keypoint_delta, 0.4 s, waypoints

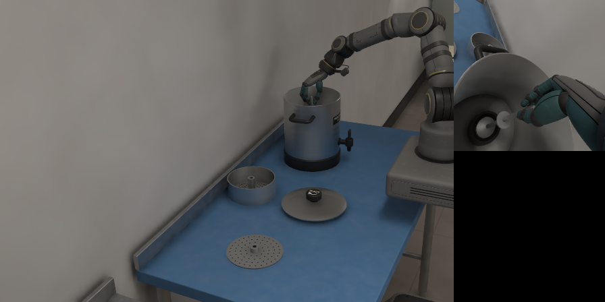R 253 776 1961, -3 100 0, -100 -3 -7, 8, tips 13 29 105, 17 48 105, 4 51 105. Base. Camera 1005, -3 44 90, 100 6 0

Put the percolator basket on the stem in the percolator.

R481459480529501502471499498t500485500i500515500m500514500 B500500500
